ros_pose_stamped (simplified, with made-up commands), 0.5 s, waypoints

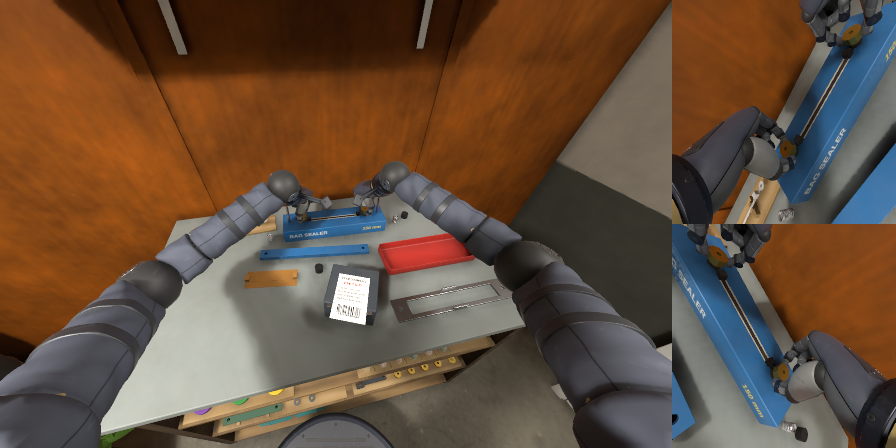R 713 -97 72, 15 -14 -98, 82 57 4, 10, tips 16 30 124, 15 66 125, 6 43 71, -10 40 63, -21 39 57. L 681 108 74, 10 17 -98, -96 28 -5, 11, tips 15 -28 124, 16 -64 125, 7 -44 69, -10 -40 61, -21 -40 55. Base. Head 0 43. Camera 133 0 548, 73 0 -68, 0 -100 0
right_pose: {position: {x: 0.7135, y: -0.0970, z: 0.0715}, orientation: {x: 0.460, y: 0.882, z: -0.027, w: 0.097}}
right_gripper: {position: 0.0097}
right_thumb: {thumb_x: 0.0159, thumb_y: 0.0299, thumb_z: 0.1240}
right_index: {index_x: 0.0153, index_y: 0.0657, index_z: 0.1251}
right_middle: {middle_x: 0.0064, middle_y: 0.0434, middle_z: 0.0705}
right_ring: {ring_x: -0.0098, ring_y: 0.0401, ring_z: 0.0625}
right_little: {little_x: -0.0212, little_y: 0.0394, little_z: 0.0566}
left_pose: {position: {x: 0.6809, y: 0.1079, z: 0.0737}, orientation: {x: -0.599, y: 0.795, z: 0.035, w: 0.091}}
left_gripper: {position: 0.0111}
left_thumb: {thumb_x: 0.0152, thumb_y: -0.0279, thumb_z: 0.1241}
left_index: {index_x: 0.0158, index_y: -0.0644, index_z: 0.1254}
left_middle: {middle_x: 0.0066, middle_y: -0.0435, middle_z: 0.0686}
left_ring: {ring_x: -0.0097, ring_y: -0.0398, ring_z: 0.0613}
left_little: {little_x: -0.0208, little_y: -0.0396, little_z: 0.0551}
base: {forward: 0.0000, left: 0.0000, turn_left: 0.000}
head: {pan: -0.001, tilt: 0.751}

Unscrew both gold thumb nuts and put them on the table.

right_pose: {position: {x: 0.7137, y: -0.0973, z: 0.0746}, orientation: {x: 0.131, y: 0.987, z: 0.013, w: 0.097}}
right_gripper: {position: 0.0000}
right_thumb: {thumb_x: 0.0163, thumb_y: 0.0427, thumb_z: 0.1205}
right_index: {index_x: 0.0172, index_y: 0.0530, index_z: 0.1217}
right_middle: {middle_x: 0.0065, middle_y: 0.0434, middle_z: 0.0655}
right_ring: {ring_x: -0.0097, ring_y: 0.0401, ring_z: 0.0578}
right_little: {little_x: -0.0208, little_y: 0.0402, little_z: 0.0532}
left_pose: {position: {x: 0.6811, y: 0.1069, z: 0.0766}, orientation: {x: -0.836, y: 0.540, z: 0.067, w: 0.073}}
left_gripper: {position: 0.0000}
left_thumb: {thumb_x: 0.0166, thumb_y: -0.0416, thumb_z: 0.1204}
left_index: {index_x: 0.0179, index_y: -0.0493, index_z: 0.1206}
left_middle: {middle_x: 0.0066, middle_y: -0.0436, middle_z: 0.0637}
left_ring: {ring_x: -0.0096, ring_y: -0.0407, ring_z: 0.0575}
left_little: {little_x: -0.0211, little_y: -0.0404, little_z: 0.0518}
head: {pan: 0.001, tilt: 0.751}
